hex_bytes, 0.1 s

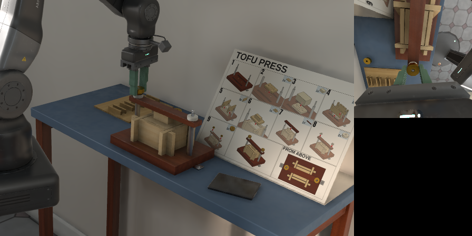R -71 547 1491, 0 100 0, -55 0 -83, 32. Camera 698, 3 39 92, 100 -7 0

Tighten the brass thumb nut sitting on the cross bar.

800808800801801978CCF
